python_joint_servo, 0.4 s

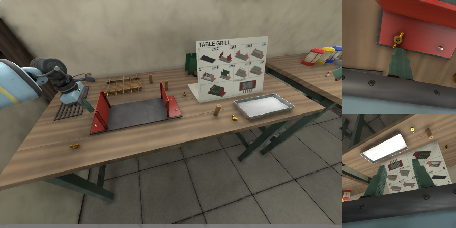R joints 150 76 -75 118 98 -103 43, 439 -384 313, 47 1 -88, -1 100 1, 50. L joints 122 53 -93 74 -81 83 -55, 605 382 42, 4 -16 -99, -97 -25 1, 0. Torso joints 344. Base. Head 0 47. Camera 214 0 425, 69 0 -73, 0 -100 0
right.servo_j([2.619, 1.319, -1.303, 2.051, 1.714, -1.806, 0.745])
right.gripper.move(0.050)
left.servo_j([2.135, 0.917, -1.625, 1.284, -1.410, 1.441, -0.959])
left.gripper.move(0.000)
torso.move(0.344)
base.move(0.000, 0.000, 0.000)
head.move(0.000, 0.813)

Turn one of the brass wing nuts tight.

right.servo_j([2.619, 1.320, -1.304, 2.050, 1.713, -1.805, 0.743])
left.servo_j([2.126, 0.793, -1.612, 1.109, -1.409, 1.453, -1.006])
head.move(-0.002, 0.811)
